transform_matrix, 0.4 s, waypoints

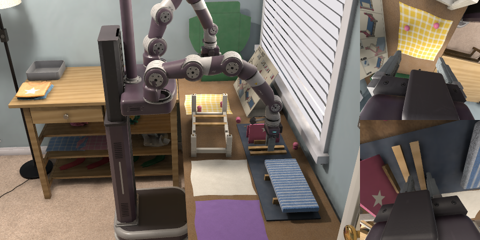R 572 -254 812, 0 0 -100, -4 -100 -1, 34. L 362 286 993, 0 -1 -100, -100 -1 0, 94. Base. Camera 50 -1794 1876, 6 86 -50, 100 -8 -2
right matrix: 0.999 -0.042 0.005 0.572 -0.042 -0.999 0.005 -0.254 0.005 -0.005 -1.000 0.812; gripper: 0.034
left matrix: 0.012 -1.000 -0.003 0.362 -1.000 -0.012 -0.006 0.286 0.006 0.003 -1.000 0.993; gripper: 0.094
base: 0.000 0.000 0.000

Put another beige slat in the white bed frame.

right matrix: 0.999 -0.042 0.014 0.573 -0.042 -0.999 -0.002 -0.254 0.014 0.001 -1.000 0.797
left matrix: 0.012 -1.000 -0.003 0.362 -1.000 -0.012 -0.005 0.286 0.005 0.003 -1.000 0.993
